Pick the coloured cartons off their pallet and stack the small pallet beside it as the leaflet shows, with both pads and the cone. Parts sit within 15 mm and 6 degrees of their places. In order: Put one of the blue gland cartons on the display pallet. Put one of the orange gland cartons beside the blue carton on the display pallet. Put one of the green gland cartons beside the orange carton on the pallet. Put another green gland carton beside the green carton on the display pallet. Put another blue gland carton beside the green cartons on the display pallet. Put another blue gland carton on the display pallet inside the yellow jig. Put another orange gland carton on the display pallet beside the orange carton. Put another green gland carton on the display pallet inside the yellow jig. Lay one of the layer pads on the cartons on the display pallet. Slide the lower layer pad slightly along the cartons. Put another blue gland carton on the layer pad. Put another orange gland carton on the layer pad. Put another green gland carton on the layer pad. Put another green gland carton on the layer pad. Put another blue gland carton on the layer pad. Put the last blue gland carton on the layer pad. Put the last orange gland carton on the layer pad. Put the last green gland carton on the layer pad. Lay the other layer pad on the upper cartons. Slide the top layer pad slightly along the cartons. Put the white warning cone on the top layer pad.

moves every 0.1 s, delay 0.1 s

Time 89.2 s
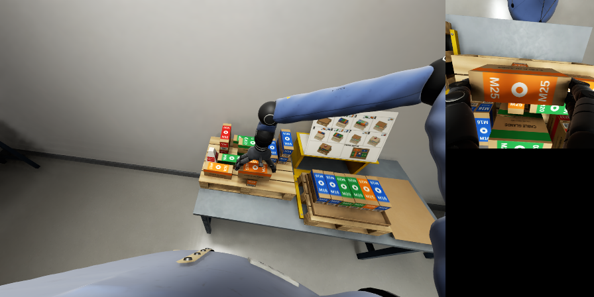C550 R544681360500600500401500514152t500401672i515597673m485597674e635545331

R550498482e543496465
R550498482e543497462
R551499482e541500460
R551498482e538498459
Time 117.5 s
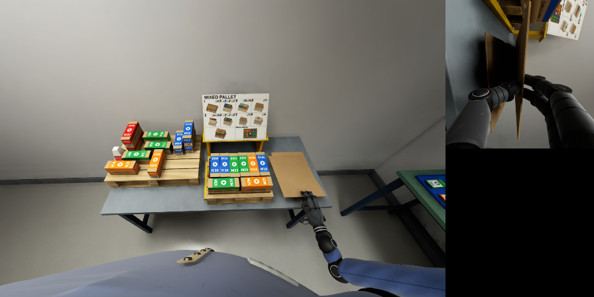C550 R616722342496504600500400504000t500493674i515512678m485512677e669626234

R500453485516499501500e499507462
R500447482515499501500e503499458
R499447482515498500500e502499460
R496451483514496501500e501497465
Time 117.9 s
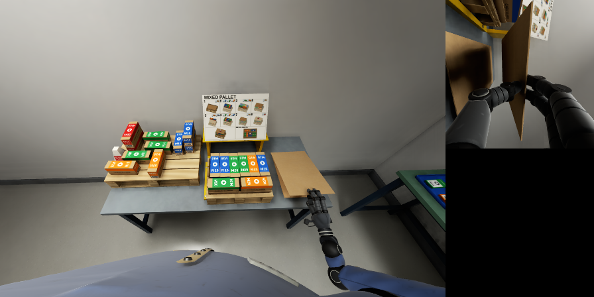C550 R616704337496486599501401486000t500493674i515512678m485512678e670627221

R494459485512493501500e501495471
R492472490508487501500t500515493m500481490e504491476
R491483494505483500500e506487480
R491489496503480500500e507485486
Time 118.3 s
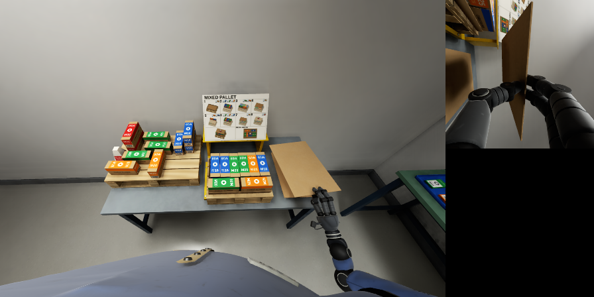C550 R613688332480473594506404473000t500493674i515512678m485512678e672622207

R489490497501480500500
R488491498501480500500
R487492500501480500500
R487494502501479500500
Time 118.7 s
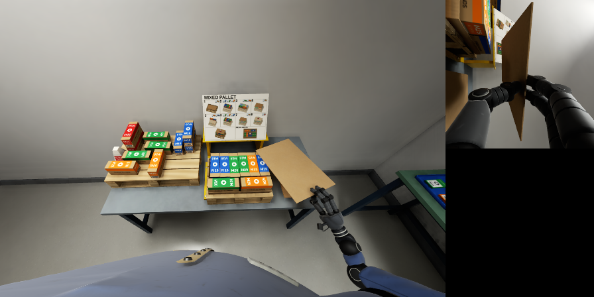C550 R608685331456471585513404474000t500493674i515512678m485512677e676616207

R485494505500479500500t500514494i500479490m500480491
R482496511500480500500
R479496517500480500500
R477497522500479499500
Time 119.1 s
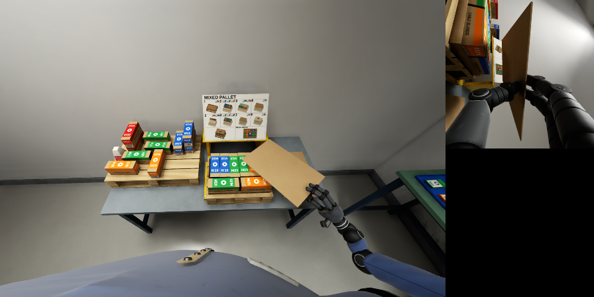C550 R600684335434470569521405479000t500493674i515512678m485512678e676615214

R478498525500479499500
R479500526500480499500
R478501528500480499500
R476502532499480499500e489514548
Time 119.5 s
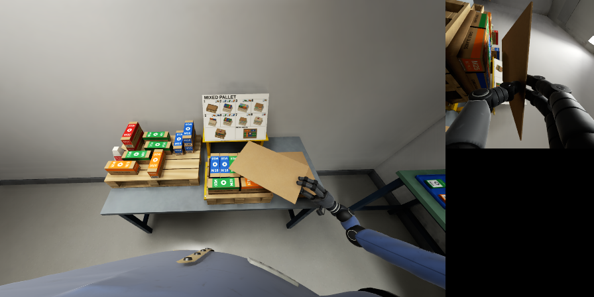C550 R591685345417470547526404485000t500493674i515511678m485512678e674619228

R473503538499480499500e484516556
R472504542500481499500e479518560
R473505544500481499500
R473506543500481498500t500514494i500479489m500480489
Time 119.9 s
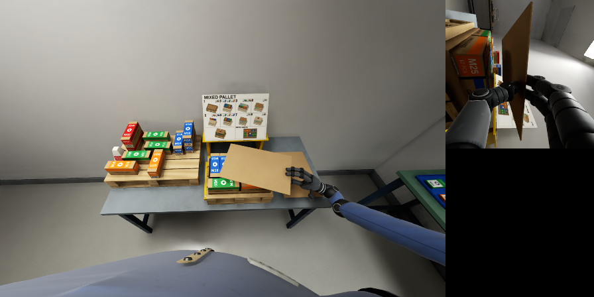C550 R581687361407471522529404493000t500493674i515511678m485512678e666626252

R473506542500481498500
R476505537500484498500
R481503529500487499500
R489500515500493499500
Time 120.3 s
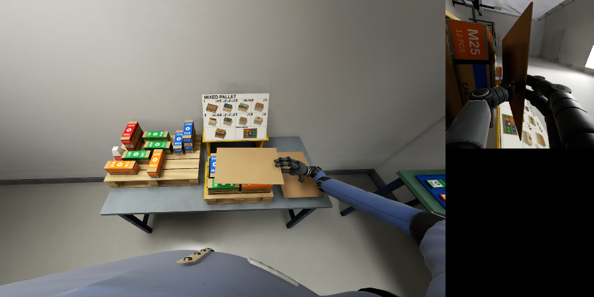C550 R572690376404472499528404500000t500493674i515511678m485512678e652631275

R495499504
Rt500513495
hold
R499500499500500499500
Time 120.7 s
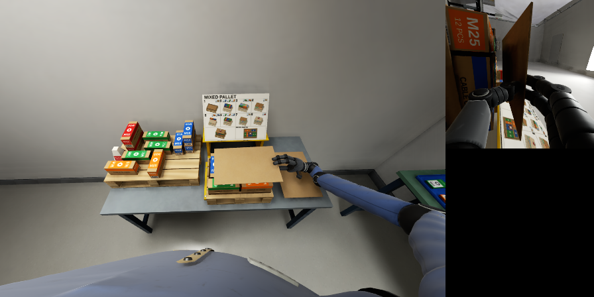C550 R571690377404473497527404501000t500492674i515511678m485512678e651631278

R499508501500501496500
R500516502500501492500
R500517501500501488500
R500514500500500487500
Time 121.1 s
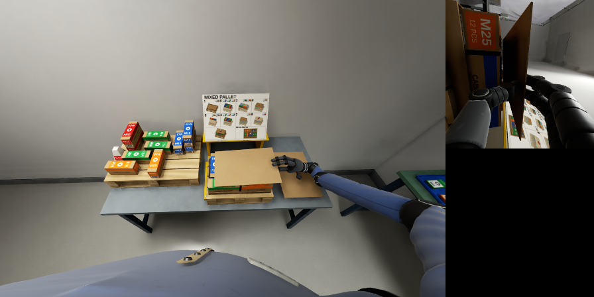C550 R571696378402482498518402501000t500492674i515511678m485512678e653626282

R500511499501500488500
R500509498501500490500
R500507499500500492500
R499506499500500493500
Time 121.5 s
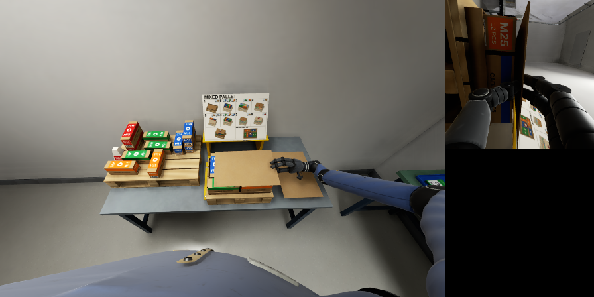C550 R572701378400496498504400500000t500492675i515511678m485511677e656615288

R499503499
hold
hold
R499498500500500499500
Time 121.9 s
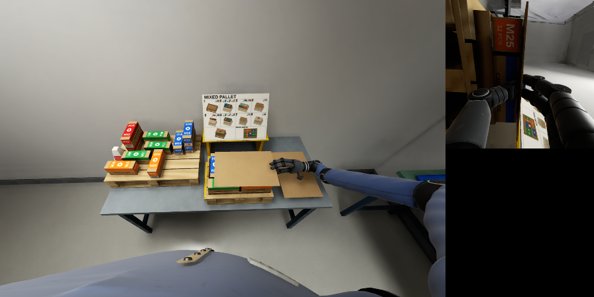C550 R572703378400499498501400500000t500491675i515511678m485511677e656613289

hold
hold
R498499499t500510495i500484492m500485492
Rt500504499i500494498m500495498
R499500499t500499500i500501500m500501500
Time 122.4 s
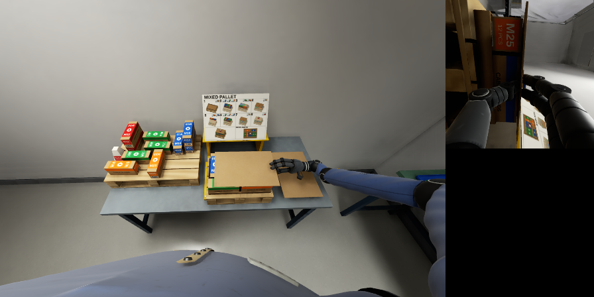C550 R572703378400500498500400500000t500491675i515511678m485511677e656612290

R499500499t500498500i500502500m500502500
Rt500497500i500503500m500503500
R500498499500500499500t500496500i500504500m500504500
R510497500500499495500t500486501i500512500m500512500
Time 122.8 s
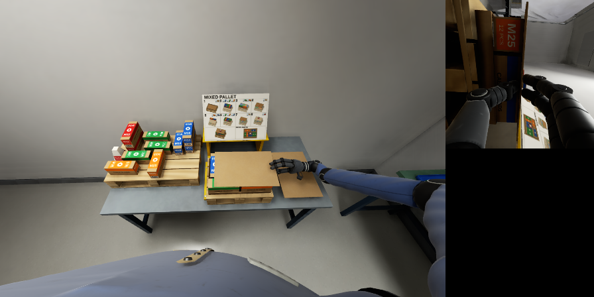C550 R572703378400500498500400500004t500488675i515515678m485515678e656612290

R520496500500499491500t500486501
R527496501501499488500
R527497500501499488500t500495500
R518496500500499492500
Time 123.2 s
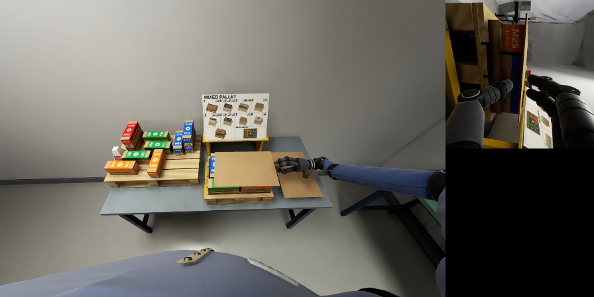C550 R582703378401515498485401499029t500474676i515525678m485525678e660598293

Rt500499500
hold
hold
hold
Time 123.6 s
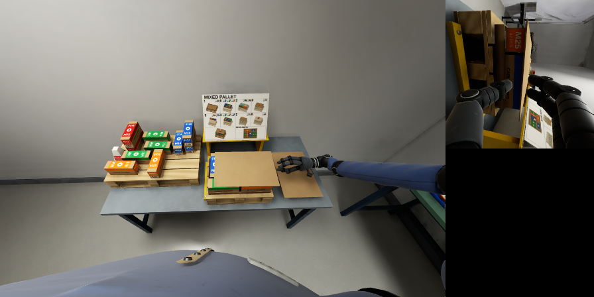C550 R584703378402517497483402500030t500473676i515525678m485525678e661596294

R499505499501500494500e494491513
R500511499501500489500e493478521
R499510501501500488500e495476518
R497508499500500489500e497479513
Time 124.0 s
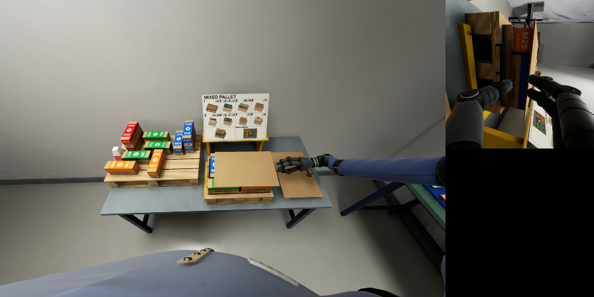C550 R584707378404528497472404499030t500473676i515526678m485526678e659588300

R491503498500500492500e498484509
R483499498500499495500e498491506
R478498498500499496500e498496504
R479498499500500497500e498498503
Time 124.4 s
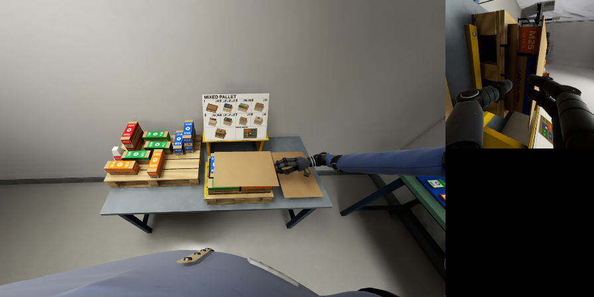C550 R579708378407536497464407499030t500473676i515526678m485525678e659582303

R482498499500500497500e499499501
R486497499500500497500e500499500
R492497499e499500501
hold
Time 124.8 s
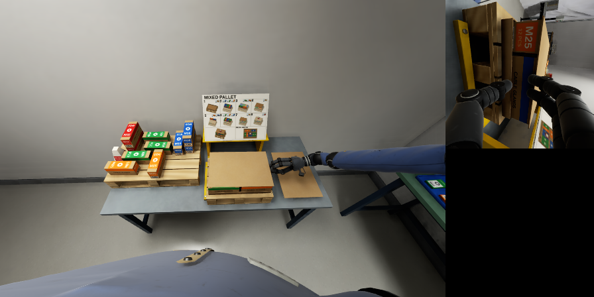C550 R573709378408539497461408499030t500473676i515525678m485525678e660580303

hold
hold
R504491499501500497500e503492499
R509482500501500493500e509478495
R508470501500500488500e513463492
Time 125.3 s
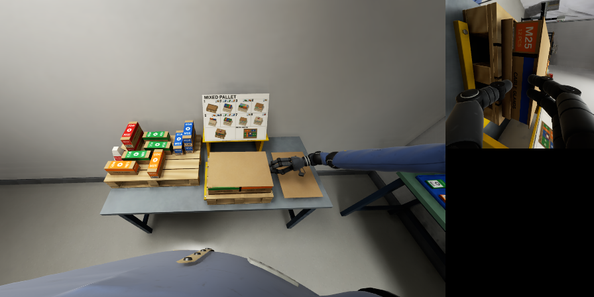C550 R575707377409542498458409499030t500473676i515525678m485526678e662575301

R503463500500500484500e512455493
R499457499501499482500e510450493
R495455498500499482500e508455494
R491451499500499481500e508463491
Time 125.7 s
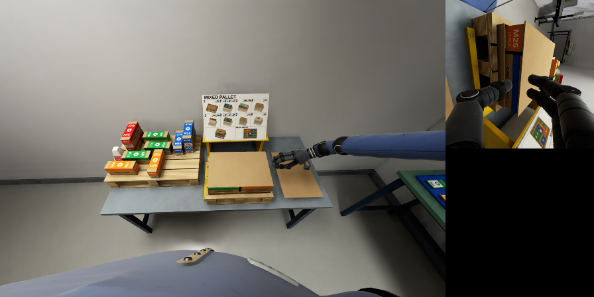C550 R576692378420560499440420498030t500473676i515526678m485526678e667555297

R486447500500499481500e506472491
R483446499500499482500e503476495
R481448498500499482500e496471504
R483455499499499484500e490468512
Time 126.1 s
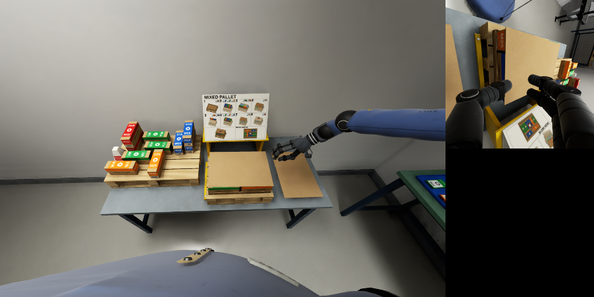C550 R572671378438579500421438498030t500473676i515526678m485526678e669543293

R486466499499499488500e486470515
R491480500e492482509
hold
hold
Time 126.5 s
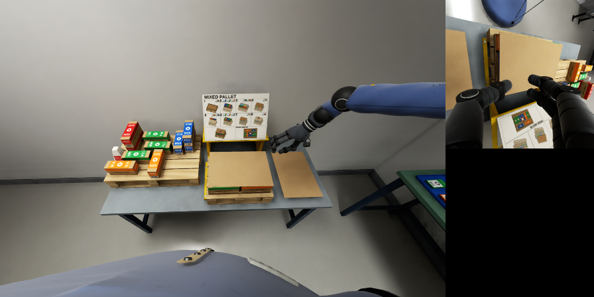C550 R568660378450586499414450498030t500473676i515526678m485526678e667535296

R499499499500500499500
hold
R497498499
hold
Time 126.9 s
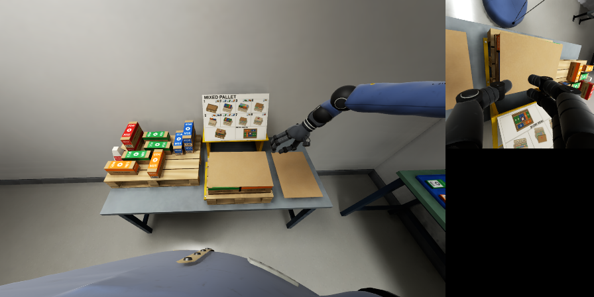C550 R568660378450587499413450498030t500473676i515526678m485526678e666534297

hold
R498499499
hold
hold
hold
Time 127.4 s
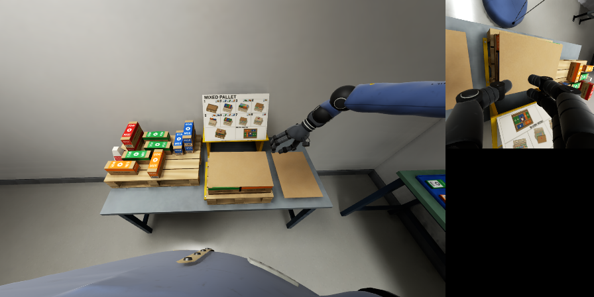C550 R568660378450587499413450498030t500473676i515526678m485526678e666535297

B500502500
B500507501
B499515503
B499524505
B498533506
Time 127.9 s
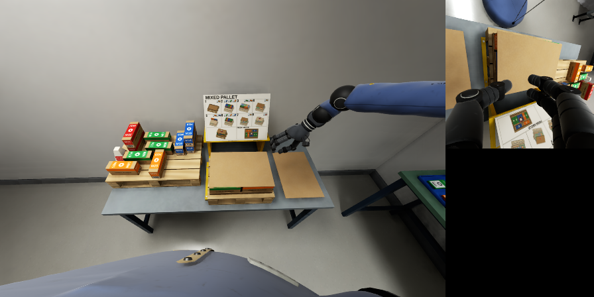C550 R567660378450587499413450498030t500473676i515526678m485526678e664535297

B498541507
B498548509
B497554510
B497559511
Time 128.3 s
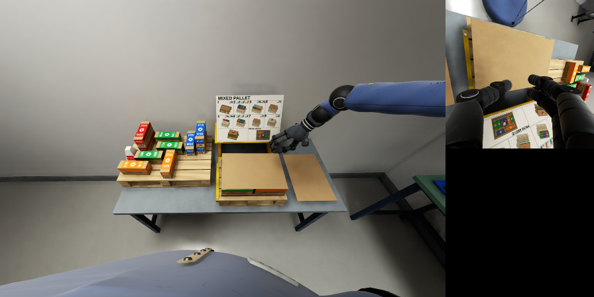C550 R567660378450587499413450498030t500473676i515526678m485526678e662535298

B497564512
B496568512
B496571513
B496573514
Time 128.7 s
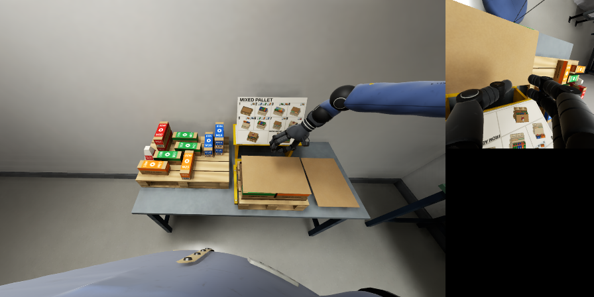C550 R567660378450587499413450498030t500473676i515526678m485526678e665535297

B496573514
B496572513
B496571513
B496568513
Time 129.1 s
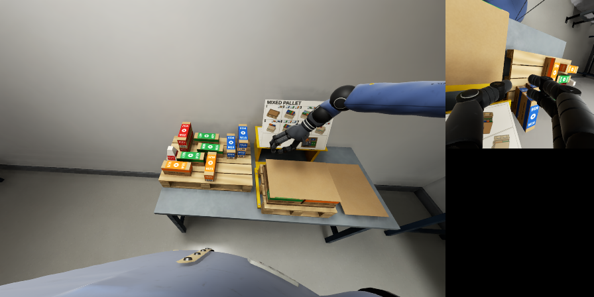C550 R568660377450587499413450498030t500473676i515526678m485526678e662535298

B497564512
B497559511
B497554510
B498547509
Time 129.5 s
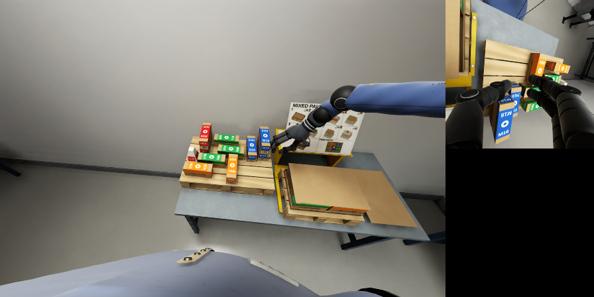C550 R568660377450587499413450498030t500473676i515526678m485526678e664535297

B498540507
B498532506
B499525504
B500516503
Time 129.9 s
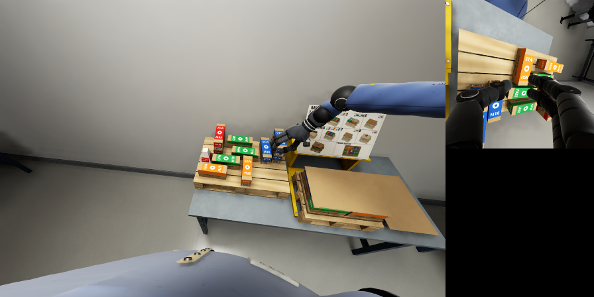C550 R569660377450587499413450498030t500473676i515526678m485526678e666535297

hold
hold
hold
hold
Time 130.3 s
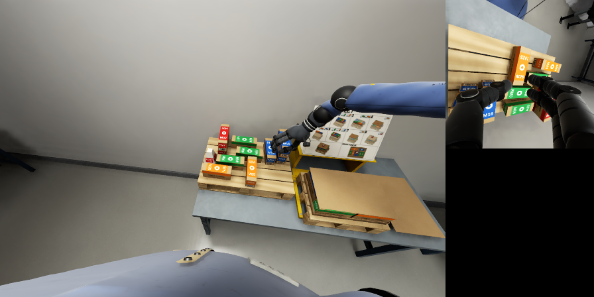C550 R569660377450587499413450498030t500473676i515526678m485526678e667535296

hold
hold
hold
hold
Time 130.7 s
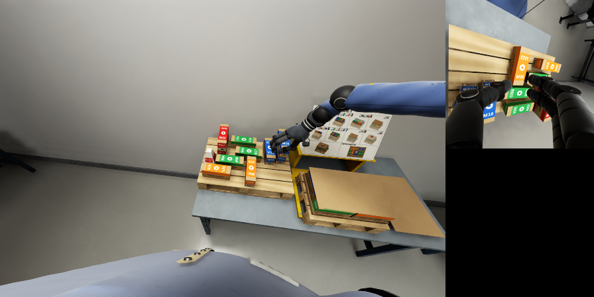C550 R567660378450587499413450498030t500473676i515526678m485526678e666535297

hold
R500500505502494498500t500492500i500508500m500508501
R500502511503488497500t500483500i500516500m500516501
R500503516504485495500t500476500i500524500m500524500
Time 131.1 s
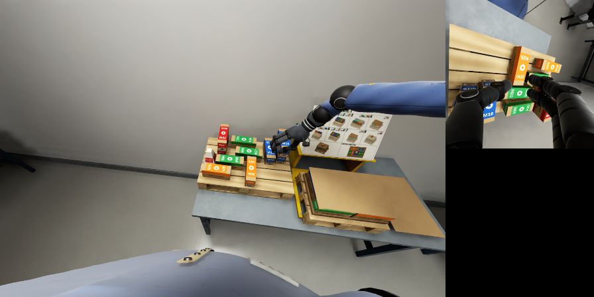C550 R568661378451587498413451494032t500472676i515527678m485527678e665534298

R501504517505483495500t500474500i500527500m500527500e479497525
R502503517505482494500t500473500i500528500m500528500e483502522
R503503516505483494500t500475500i500528500m500527500e480500523
R502504516505483494500t500473500i500522500m500528500e476493525
